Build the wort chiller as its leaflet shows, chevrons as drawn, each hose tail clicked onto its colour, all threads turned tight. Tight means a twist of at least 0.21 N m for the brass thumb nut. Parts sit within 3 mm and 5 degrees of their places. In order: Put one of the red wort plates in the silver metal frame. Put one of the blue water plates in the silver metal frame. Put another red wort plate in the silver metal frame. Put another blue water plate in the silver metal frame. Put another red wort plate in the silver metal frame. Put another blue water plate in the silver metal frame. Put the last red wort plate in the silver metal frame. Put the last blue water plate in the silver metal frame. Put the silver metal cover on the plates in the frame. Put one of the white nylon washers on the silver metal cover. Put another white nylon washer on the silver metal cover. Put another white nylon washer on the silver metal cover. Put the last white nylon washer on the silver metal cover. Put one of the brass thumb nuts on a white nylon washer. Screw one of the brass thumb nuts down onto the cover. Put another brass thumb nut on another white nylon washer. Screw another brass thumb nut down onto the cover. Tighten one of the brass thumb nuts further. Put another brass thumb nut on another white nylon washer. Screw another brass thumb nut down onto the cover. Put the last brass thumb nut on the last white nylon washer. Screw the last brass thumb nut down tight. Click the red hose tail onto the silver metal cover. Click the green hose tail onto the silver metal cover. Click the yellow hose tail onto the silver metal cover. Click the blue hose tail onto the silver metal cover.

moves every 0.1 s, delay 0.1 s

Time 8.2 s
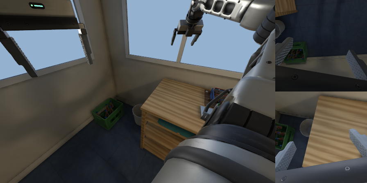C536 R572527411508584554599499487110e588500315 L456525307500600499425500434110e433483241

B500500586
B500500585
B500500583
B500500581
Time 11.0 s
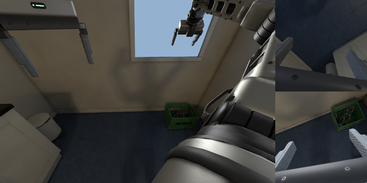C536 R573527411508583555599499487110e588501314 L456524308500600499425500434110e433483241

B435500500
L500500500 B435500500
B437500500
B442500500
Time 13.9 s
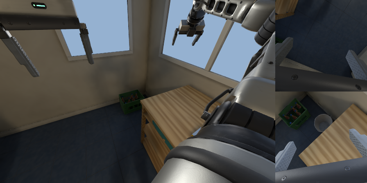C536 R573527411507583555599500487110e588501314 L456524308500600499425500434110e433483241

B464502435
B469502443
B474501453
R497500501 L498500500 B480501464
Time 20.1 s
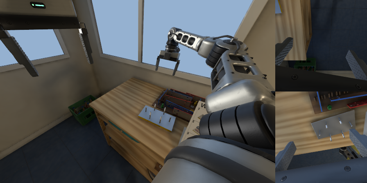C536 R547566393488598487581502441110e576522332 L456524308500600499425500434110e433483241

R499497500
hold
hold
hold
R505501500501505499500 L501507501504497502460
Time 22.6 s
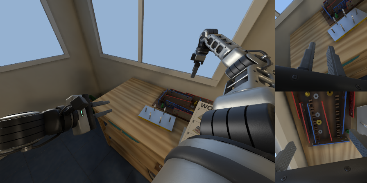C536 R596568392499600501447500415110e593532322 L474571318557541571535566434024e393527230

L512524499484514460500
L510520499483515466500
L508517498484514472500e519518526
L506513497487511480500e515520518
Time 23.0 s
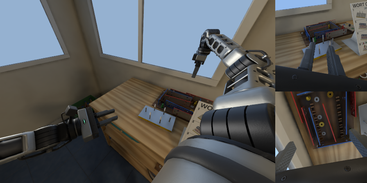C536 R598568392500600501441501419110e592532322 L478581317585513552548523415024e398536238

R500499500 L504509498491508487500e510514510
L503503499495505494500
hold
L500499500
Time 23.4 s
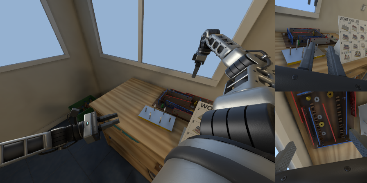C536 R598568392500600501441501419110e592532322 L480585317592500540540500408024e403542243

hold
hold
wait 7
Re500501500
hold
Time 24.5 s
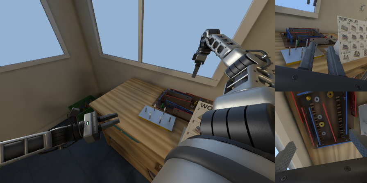C536 R598568392500600501442501419110e592531322 L480585317592500539539500408024e403542243

Re500501500
Re500500500
Re500500500
Re500500500
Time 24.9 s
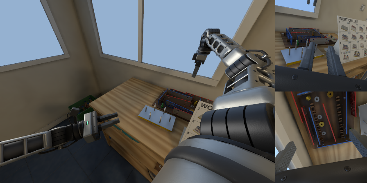C536 R598568392500600501442501419110e592531322 L480585317592500539539500408024e403542243

Re500500500
Re500500500
Re500500500
Re500500500
Re500500500
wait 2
R499503498500505500460 L500499500
R498506496500512501460 L500498500
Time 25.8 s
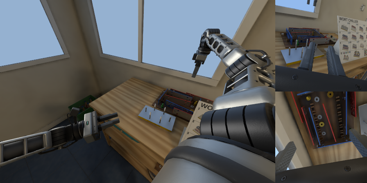C536 R598568392500600501441501419105e592531322 L480585317592500539539500408024e403542243

R497510491499522501460 L500498500
R495514487499532500472
R494516485500538500500
R493517484500541500500
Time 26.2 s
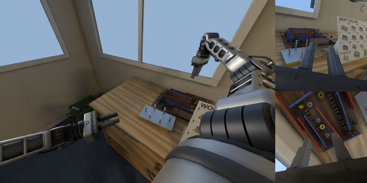C536 R596573388500600500415500447042e596535319 L481584316592500539539500408024e403541243

R493518483500542500500
R493518483500542500500e510518485
R494518483500541500500e508520486
R493518483500541501500
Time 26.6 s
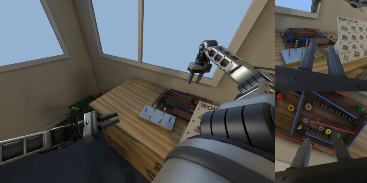C536 R593581380500600501400500505042e601543311 L480584317592500539539500408024e402541243

R493518483500542501500
R493517483499542500500e508506485
R493517483499542500500
R493518483500542500500
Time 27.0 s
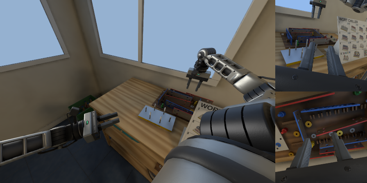C536 R590588373501600500421501562042e605548305 L480584317592500539539500408024e402541243

R494518484500542501500e507505485
R494518484500542501500e506505486
R493518483500542500500e505507486
R493518483500541500500e504510485
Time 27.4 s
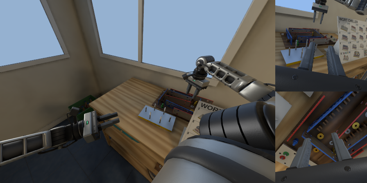C536 R587596366500600500472500596042e608551298 L480584317592500539539500408024e402541243

R494518483499541500500e503511486
R493517484500541501500e502512486
R494515485500537501500e501511488
R495512488500530500500e501509489
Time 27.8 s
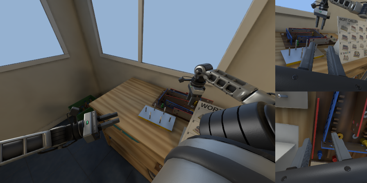C536 R584603359500600500531500595042e609555292 L480584316592500539539500408024e402541243

R496509492500521500500e500506494
R498506495500513500500e500504496
R499503497500506500500
hold
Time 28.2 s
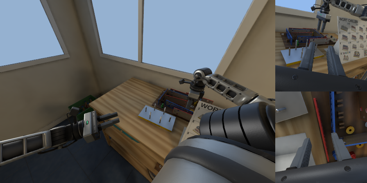C536 R583607356500600500556500583042e609558289 L480584317592500539539500408024e403541243

hold
hold
Re501495501
Re504486501
Re505480502
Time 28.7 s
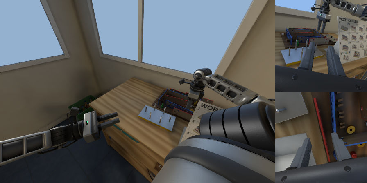C536 R583607355500600500557500582042e609558288 L480584317592500539539500408024e402541243

Re505478502
Re504478503
Re503478504
Re502479504
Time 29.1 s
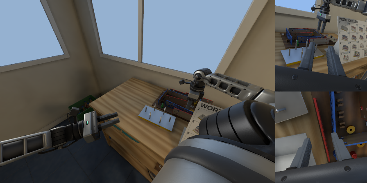C536 R583607355500600500557500582042e611549289 L480584317592500539539500408024e403542243

Re501481504
Re501480503
hold
hold
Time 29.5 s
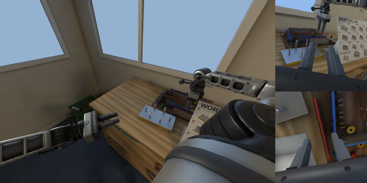C536 R583607356500600500557500582042e612540291 L480584317592500539539500408024e402541243

hold
hold
R503505499499501500481
R505511498
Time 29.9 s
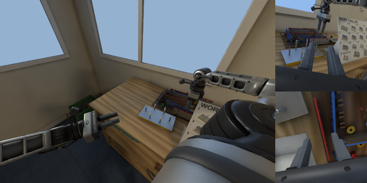C536 R583607355500600500557500582042e612539291 L480584317592500539539500408024e402541243

R508520495
R511528493
R510531493
R507529495
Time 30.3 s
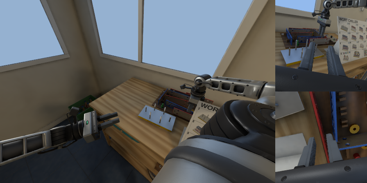C536 R587617353500600499557501582023e612539290 L480584317592500539539500408024e402541243

R504522497
R502515499
R500510500
R500506500
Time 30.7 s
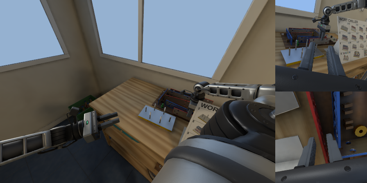C536 R588625352500600499557501582023e612539292 L480584317592500539539500408024e402541243

R500503500
hold
hold
hold
R499500500500500500477 L500499501500499499500
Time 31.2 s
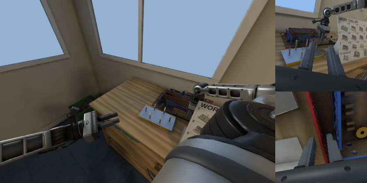C536 R588627352500600499557500582023e612539293 L480584317592500539539500408024e402541243

R499499500
R500493500
R500484500
R500471500e504500488
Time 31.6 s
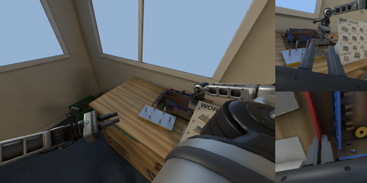C536 R588625352500600499557500582004e612539292 L480584317592500540540500408024e402542243

R500460500500499500500e504501487
R497454501500495501500
R492457500500489501500
R484472500500478500500
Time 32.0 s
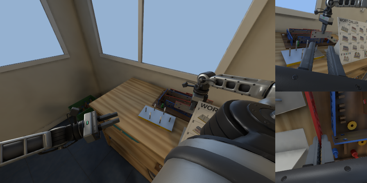C536 R587608352499600500553501585004e613539287 L480584317592500540540500408024e402542243

R477487501500468500500e497499510
R473497501500463500500e496500513
R473499501500463500500e496499513
R473500501500463500500e495501514
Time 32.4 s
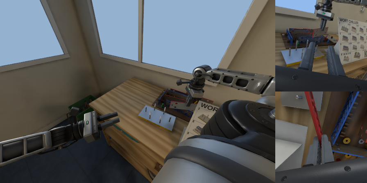C536 R577602353500600499509501600004e613537290 L480584317592500540540500408024e402542243

R473500501500462500500
R473500500500462501500
R474499500500463501500
R473499501500463500500
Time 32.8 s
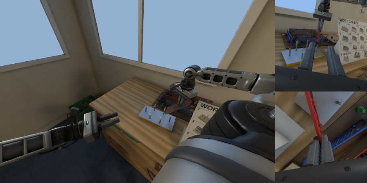C536 R566603353500600499454501589004e610537296 L480584317592500540540500408024e402542243

R473500501501463500500
R473500501501463501500e491503515
R474499500500462501500
R475498499500462500500
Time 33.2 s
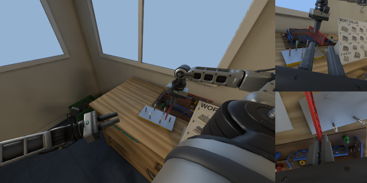C536 R554602353499600500414500551004e607536303 L481584317592500540540500408024e402542243

R477497498500463500500
R480494496500463500500
R483492494500462500500
R486491492500462501500
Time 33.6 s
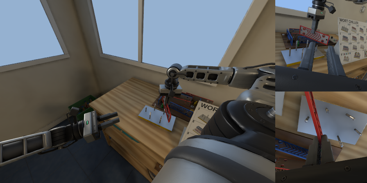C536 R546601352500600500400500505004e603536310 L480584317592500540540500408024e402542243

R487489491500463501500
R488488490500463500500
R489488490500463500500
R489488490500462500500
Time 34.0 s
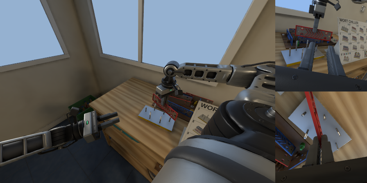C536 R540596348500600500417500445004e602535311 L480584317592500540540500408024e402542243

R489488489500462500500
R488488490500463500500
R489489490500463500500 L501500500
R489489490500462501500 L506501503
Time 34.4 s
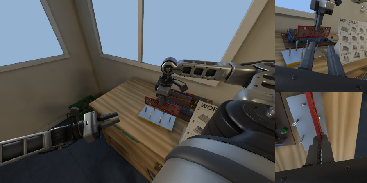C536 R535591344500600500459500409004e600535313 L480584317592500540540500408024e402542243

R489488489500462501500 L514502506
R488488490500463500500 L527504512
R488488490500464500500 L537506516
R487491490500470500500 L540505518
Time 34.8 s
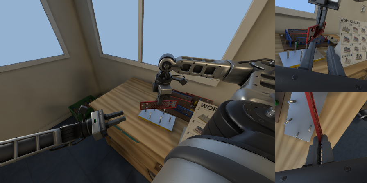C536 R530586339500600500514500401004e599535316 L489585320592499540540500408024e406544246

R486493491500479500500 L537503516
R488496494500489500500 L529501513
R492499496 L522500510
L514500507
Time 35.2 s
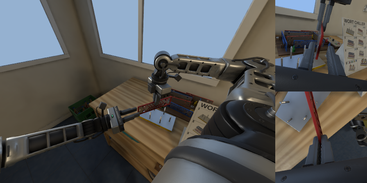C536 R525584336500600500540500408004e595535319 L503586327592499540540500408024e416548254

L509500504500500500475
hold
hold
hold
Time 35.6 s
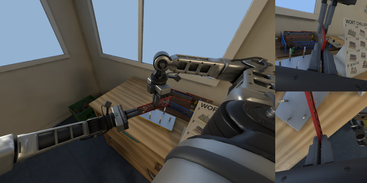C536 R524584336500600500540500408004e594535320 L507586328592500540540500408005e420549256

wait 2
R500500501500500500540
R500500501500500500540
R500500500500500500540
R500500499500501500532
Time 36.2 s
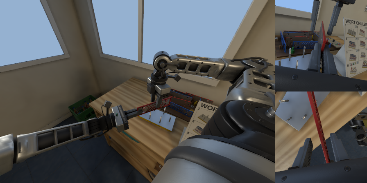C536 R524584336500600500540500408044e594535320 L507586328592500540540500408005e420549256

hold
R500500500500500500500
L500500500494500497500
R500501500 L500500500484500493500
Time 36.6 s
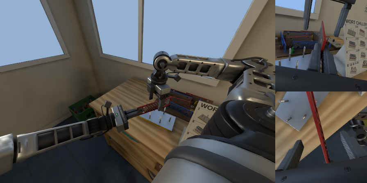C536 R524584336500600500539500408076e594535320 L507586328592500540540500408005e420549256

R500502500 L500500500471500487500
L501499500459500481500
L500499500452501478500
L500500500449501477500e503495502
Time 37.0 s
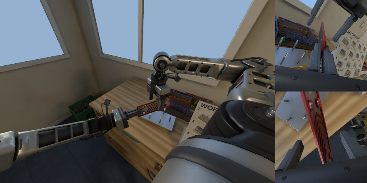C536 R524584336500600500539500408076e595535320 L507586328592500540536457417005e421546258

L500500500449500478500e500499500
L500499500451500479500e499502500
L500499500459501482500
L500500500471500487500e499502499
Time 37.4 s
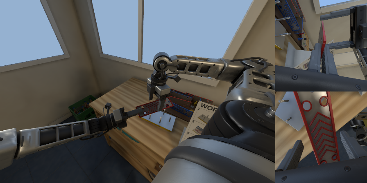C536 R524584336500600500539500408076e595535320 L507586328592500540513405471005e422545258

L500500500483500492500
hold
hold
hold
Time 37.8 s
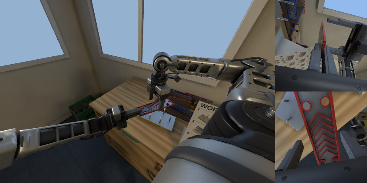C536 R524584336500600500539500408076e595535320 L507587328592500540500400500005e422545258

R500502498
R501505496
R502506496
R502505498500501500460
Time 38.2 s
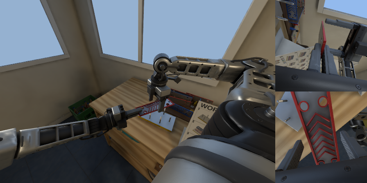C536 R524586335500600500539500408076e595535320 L507587328592500540500400500005e422545258

R500503499500501500460
R500501500500500500460
R500500500500500499490
R500500500500500499490 L500499500500500499520
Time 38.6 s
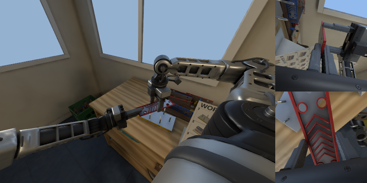C536 R525587335500600500539500408057e595535319 L507587328592500540500400500005e422545258

R500500500500500500490
hold
hold
hold
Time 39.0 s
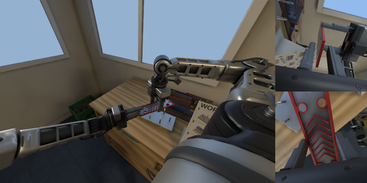C536 R525587335500600500539500408057e595535319 L507586328592499540499400500025e422545258

R505500502 L495500498
R510502506500502500500 L489499495
R514510516501512500500 L479498490
R515520526500523500500 L470497486
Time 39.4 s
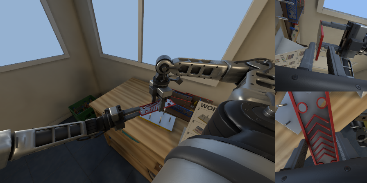C536 R527588337500600500536500407057e597535318 L503586327592499540499400500025e420545257

R511528532500532500500 L463497484
R506532534500538500500 L463497484
R504535535501540499500 L467497485
R503535534501539499500 L472497488
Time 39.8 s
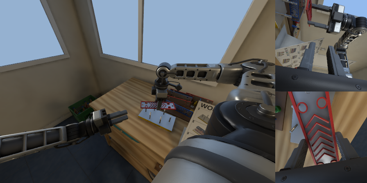C536 R532600350500600499487499401057e597535318 L488585320591499540499400500025e410540251

R502531526501530500500 L480498491
R501526518501520501500 L488499495
R500517509501510500500 L495500497
R500509503500503500500
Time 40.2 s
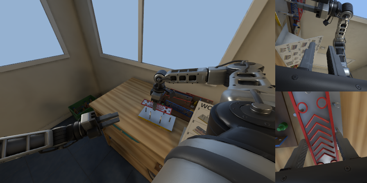C536 R533613360500600500450500413057e592537323 L481584317592499540499400500025e405537246

R500503500
hold
hold
hold
R502500498
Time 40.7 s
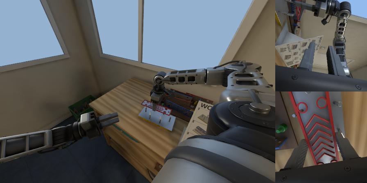C536 R533614360500600500449500414057e591538323 L480584317592499540499400500025e405537246

R504501495
R508504492
R510508491
R507512494
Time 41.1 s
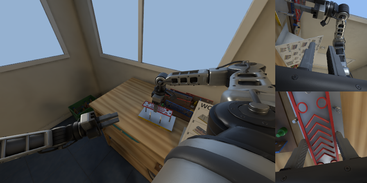C536 R535616358500600500449500414057e592537322 L480584317592499540499400500025e405537246

R502514498
R500516500
R500518500
R500523500
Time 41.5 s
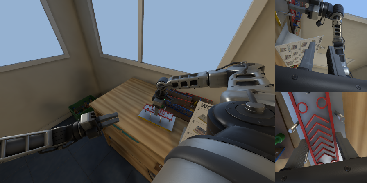C536 R537622357500600500449500414057e593538322 L480584317592499540499400500025e405537246

R500527500
R500524500
R500516500
R500508500
